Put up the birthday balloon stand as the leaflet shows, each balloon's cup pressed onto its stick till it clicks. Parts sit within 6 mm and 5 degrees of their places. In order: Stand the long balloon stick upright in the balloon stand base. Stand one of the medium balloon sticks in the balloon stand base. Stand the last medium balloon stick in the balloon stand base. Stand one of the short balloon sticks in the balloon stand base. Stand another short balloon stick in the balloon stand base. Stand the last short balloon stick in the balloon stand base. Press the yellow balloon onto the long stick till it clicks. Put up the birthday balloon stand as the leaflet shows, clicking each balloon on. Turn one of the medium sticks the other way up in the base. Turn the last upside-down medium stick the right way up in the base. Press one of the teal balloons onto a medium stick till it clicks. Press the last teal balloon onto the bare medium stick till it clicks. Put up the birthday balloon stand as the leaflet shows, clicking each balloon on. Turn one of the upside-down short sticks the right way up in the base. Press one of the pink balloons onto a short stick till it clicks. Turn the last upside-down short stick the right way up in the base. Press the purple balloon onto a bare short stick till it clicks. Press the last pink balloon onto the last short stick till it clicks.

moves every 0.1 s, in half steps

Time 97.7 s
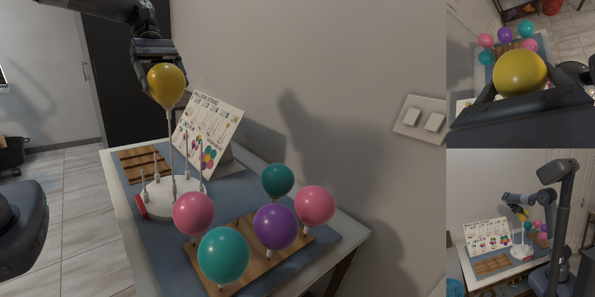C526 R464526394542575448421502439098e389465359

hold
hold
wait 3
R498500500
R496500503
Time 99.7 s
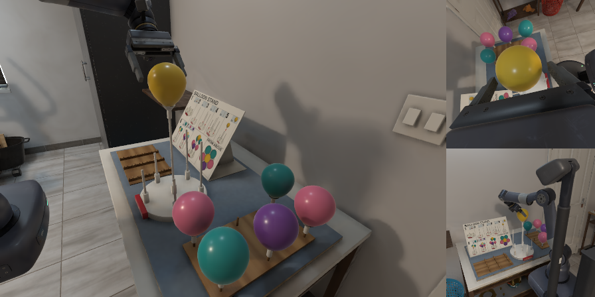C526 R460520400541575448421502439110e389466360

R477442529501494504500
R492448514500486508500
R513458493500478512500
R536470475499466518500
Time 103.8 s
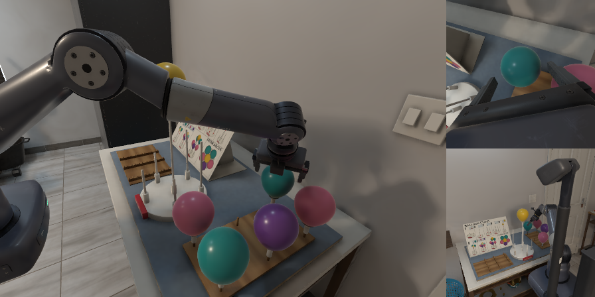C526 R543583382521583552592501462110e450510342

R510546531
R509538525
R506530519500500498494
R497516515496500491500
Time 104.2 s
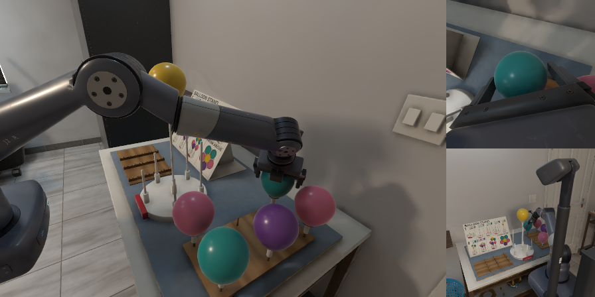C526 R546592387521583552592500462107e453517345

R489504508493500483495
R490496502495500487500
R494498499
hold
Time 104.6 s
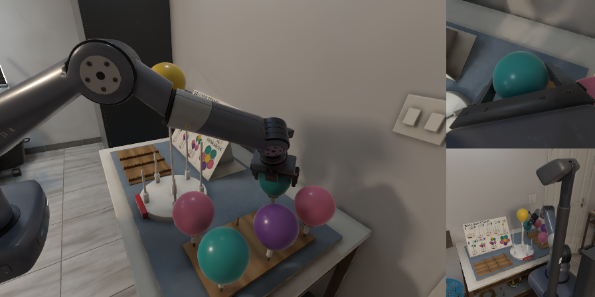C526 R544593389528583549592492462102e451512346

R498498500500500500494
hold
R498498498500500500494
hold
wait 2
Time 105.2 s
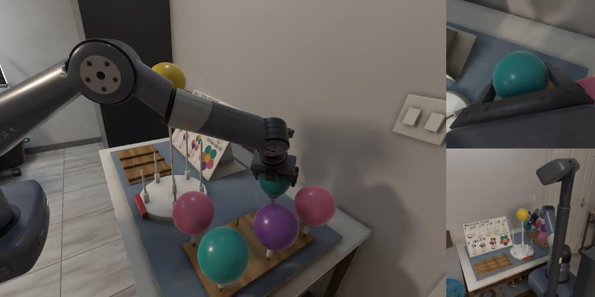C526 R544593389528583549592492462099e451512346

R498480500
R496460501
R488442502500496500500
R476430503500490502500
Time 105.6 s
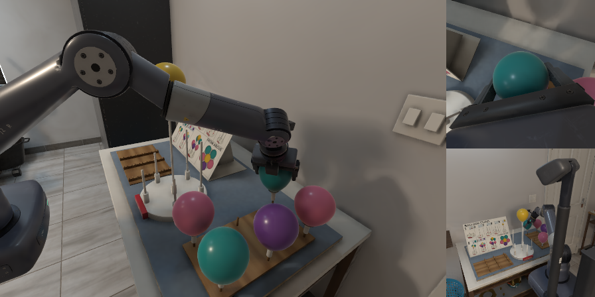C526 R543585389527583549592492463099e449508346

R452420505499478504500
R430414507499470506500
R414412510499464506500
R409414511501460508500
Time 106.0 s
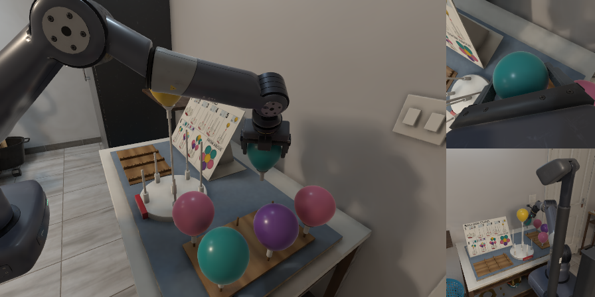C526 R533570390517584552597494479099e441496345

R405414512501458508500
R402416510501456506500
R400416509501456506500
R402418509503458506500
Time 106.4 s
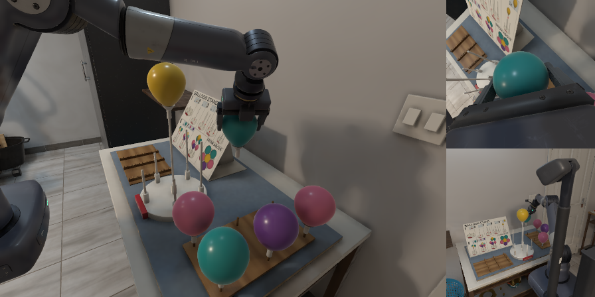C526 R510550393494584555599499513099e432485345

R410428507503462506500
R418438507503466504500
R432452507503472504500
R444466507501476504500
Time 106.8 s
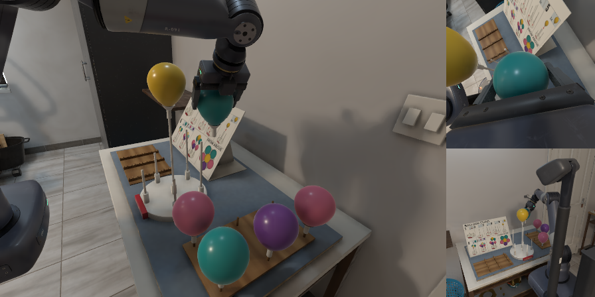C526 R493536395478582552593501537099e424478345

R458484506500482502500
R469498508502488502500
R477510508
R487518509500498500500
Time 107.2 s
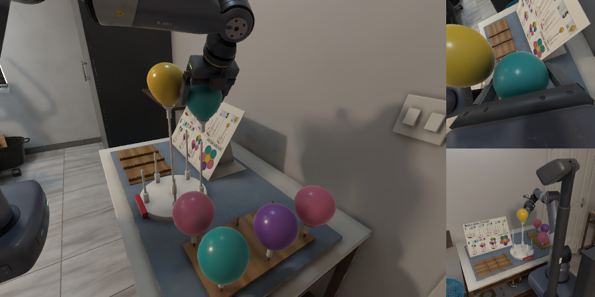C526 R486535396472582551589502546099e421476345

R495512505
hold
hold
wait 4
R498502498
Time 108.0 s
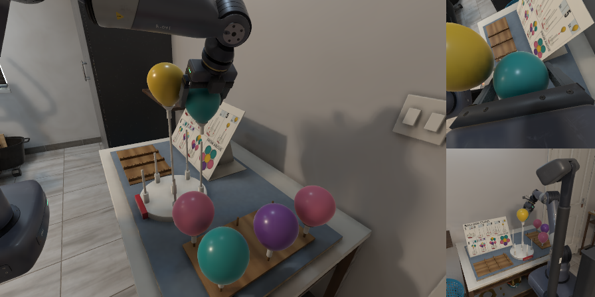C526 R485537397472582550589501546099e421476346

R497506496
R497510496500500498500
R497510496
R495510497500500498500
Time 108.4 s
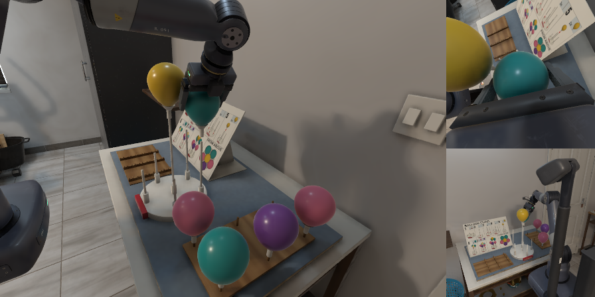C526 R485539397473582550589501546099e420476346

R498510498
R498510498
R498510498
R498508498
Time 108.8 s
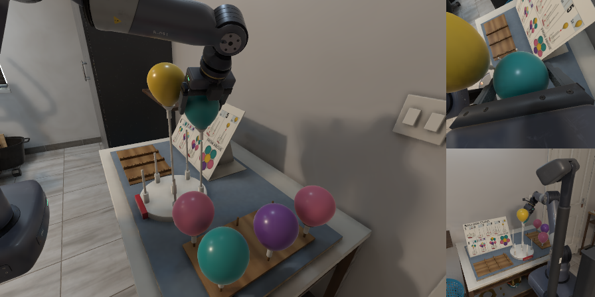C526 R485542397473582550589501546099e420476346

R498506500
R498506502
R497504505
R496504503
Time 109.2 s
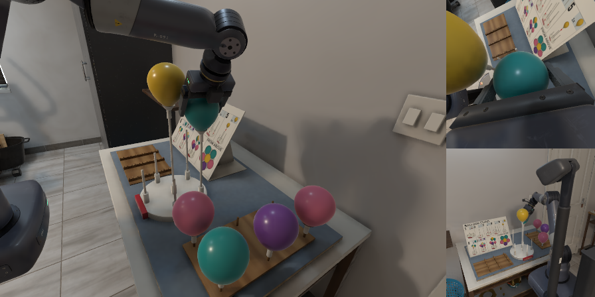C526 R485543397473582550589501546099e421476346

R498504502
R498506500
R498508498
R499508496
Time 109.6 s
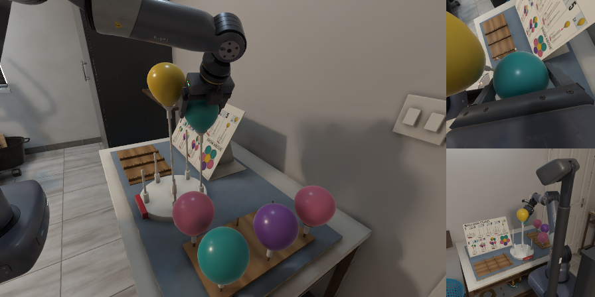C526 R485545398473582550589501546099e421476346

R499508496
R498510498
R498510498
R500508498
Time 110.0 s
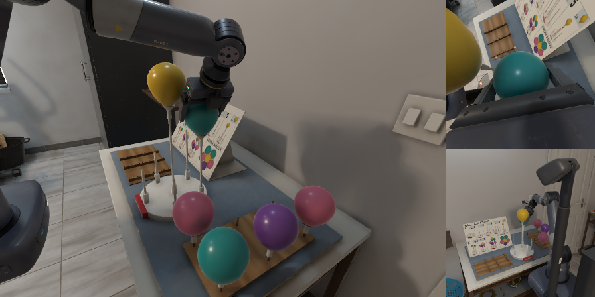C526 R485547398473582550589501546099e421477346

R500506498
R498498498
hold
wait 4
R500496500500500500490
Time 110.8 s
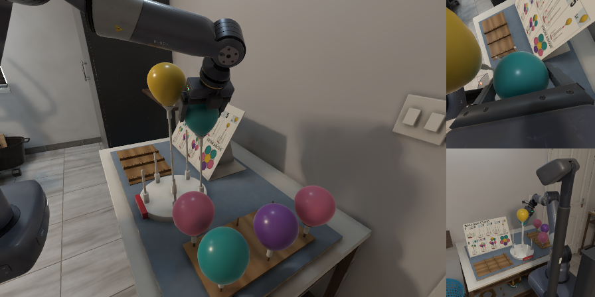C526 R485547398473582550589501546099e421477346

hold
hold
R498500498
R498502498
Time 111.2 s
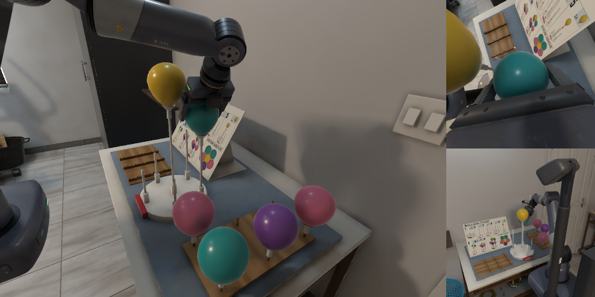C526 R485547398473582550589501546098e421477347

R498504498
R498506498
R500510498
R500512498
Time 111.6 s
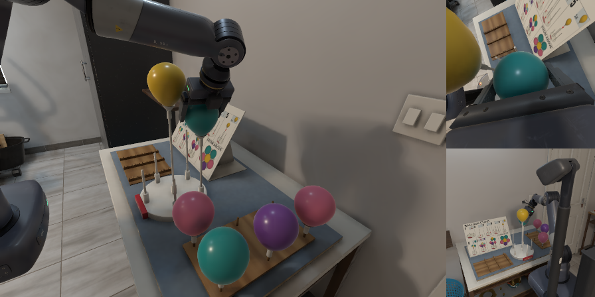C526 R485547398473582550589500546098e421477346

hold
hold
R498514500496500499500
R498518500
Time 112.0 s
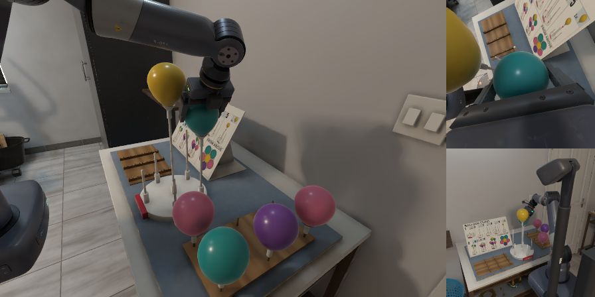C526 R485547398474583550589500546098e421477347

R498520500500500500500
R498520500505500503500
hold
R498522500496500501500
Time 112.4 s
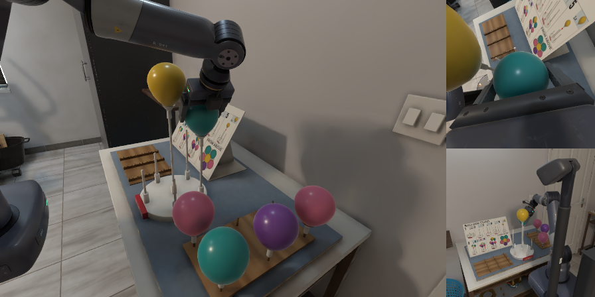C526 R485547398474581552589499546098e422477346

hold
R498522500
hold
hold
R498494500
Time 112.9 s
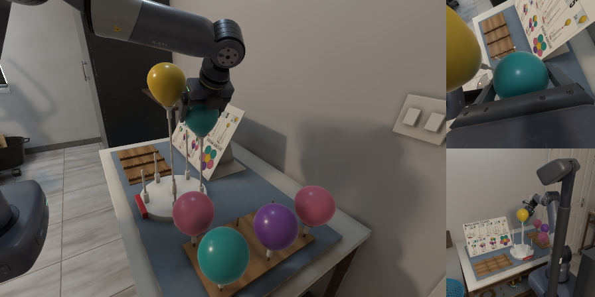C526 R485547397474582551589500546098e421477346

R500468498500500500500
R507456497500504498500
R519464490496510499500
R534484487491520498500
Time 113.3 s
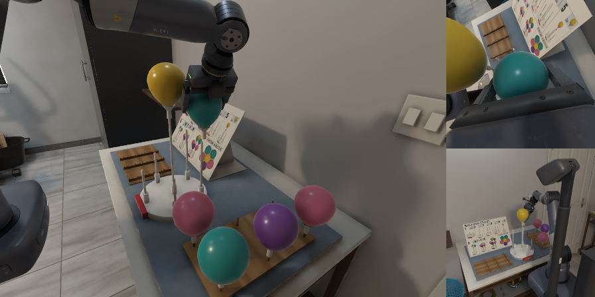C526 R488540397477583550591500542098e420476346

R548498487487530496500
R551500492484542499500
R545496502482550501500
R528484519480558504500
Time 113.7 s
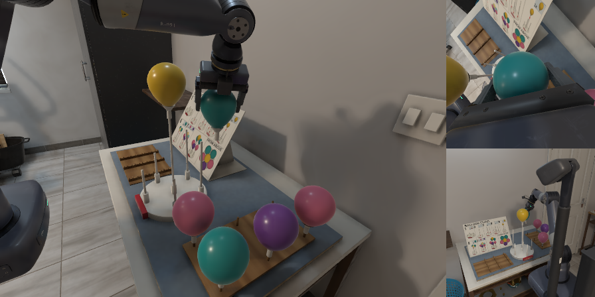C526 R498540396492589544599504509098e422477347

R510474533483562505500
R500468541483564507500
R494468544485564507500
R494474542486562503500
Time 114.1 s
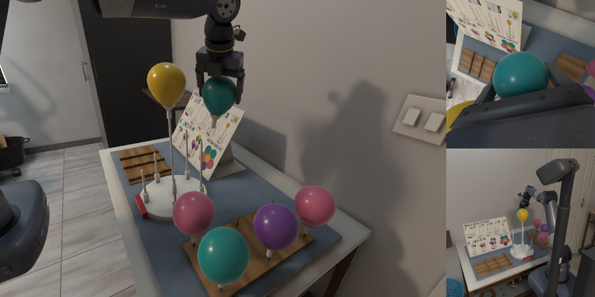C526 R498533405506594534593507463098e417475352

R493476538486566501500
R493482536488566500500
R490486532489564498500
R488490533489566496500
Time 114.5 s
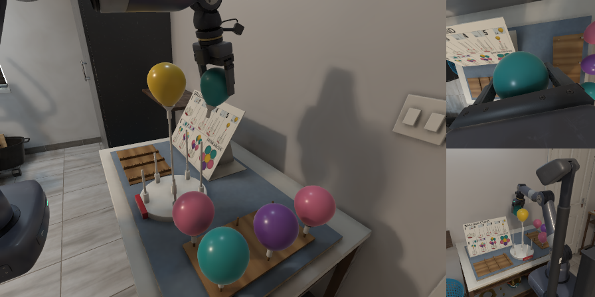C526 R497530412518596520569502427098e413474358

R484490532491566494500
R480494532493566493500
R477496531494564491500
R477498529496564489500
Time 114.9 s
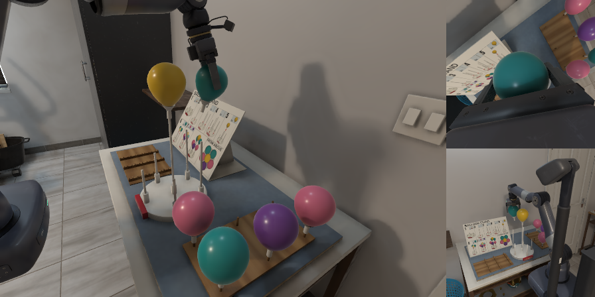C526 R493529421530595501521494402098e410475365

R474500525495566487500
R472502522497566484500
R471502520497564482500
R468504512497562482500
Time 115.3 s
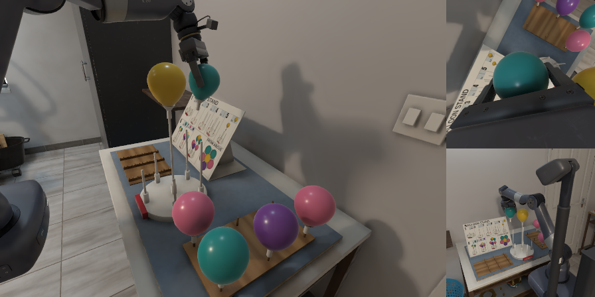C526 R487529425536592484478492403098e408478373

R465508507499562482500
R462508493498562480500
R460508481497560482500
R460510473497554484500
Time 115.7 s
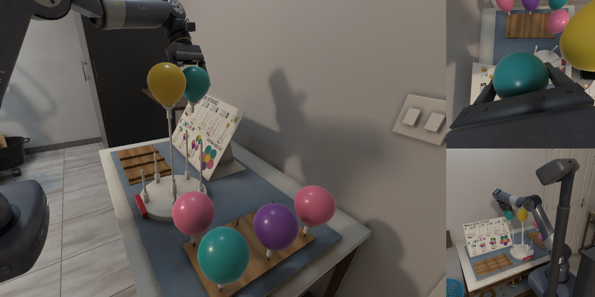C526 R478532424536586463433497426098e405480378

R463512468497546486500
R471514465498536490500
R480520467499526492500
R491522475497516496500
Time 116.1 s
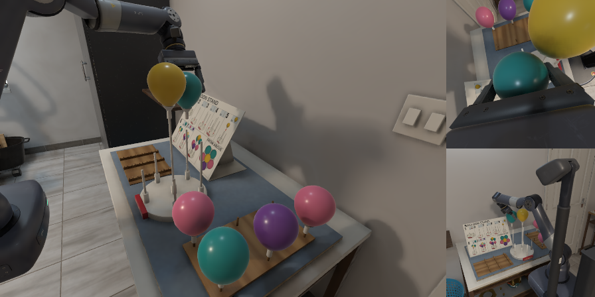C526 R473535419533583454418501443098e403479378

R497522482
R500512490500502500500
hold
hold
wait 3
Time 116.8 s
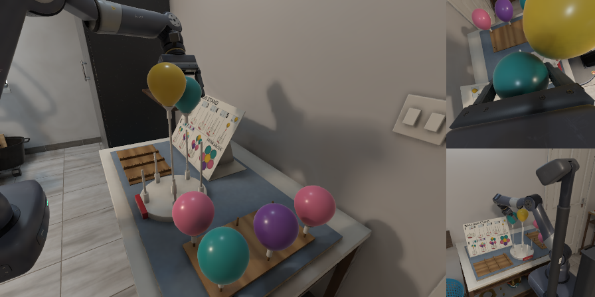C526 R473538417532582452416501446098e404479378

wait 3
R501500496
hold
hold
R499498496
hold
hold
R497504496
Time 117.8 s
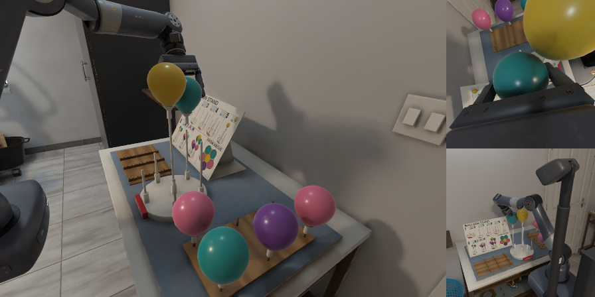C526 R473538416532582452416501446098e404479377

R497508496502500500500
R496508499
R496508499502500498500
R498510498
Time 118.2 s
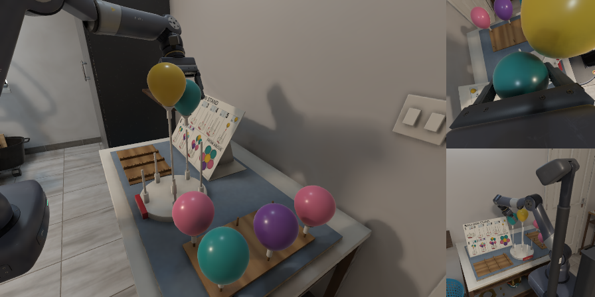C526 R473540417532582453416502446098e403479377

R499510496
R499510496
R499508494
R501506494
